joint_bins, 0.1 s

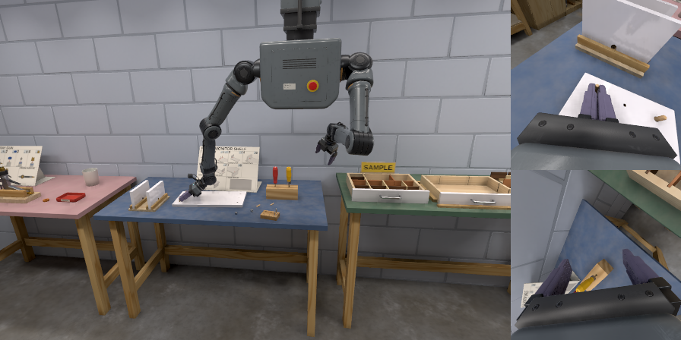R joints -38 1 -12 130 -3 -60 -125, 313 -131 263, 50 22 -84, -55 -66 -50, 94. L joints 2 42 -48 39 -10 -62 -22, 146 697 36, -31 78 -54, 93 37 0, 6. Torso joints 698. Base. Camera -1364 -52 748, 93 18 -32, 18 -98 -4

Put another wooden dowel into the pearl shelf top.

128 128 128 128 128 128 128 255 128 128 128 129 128 128 128 58 128 128 128 128
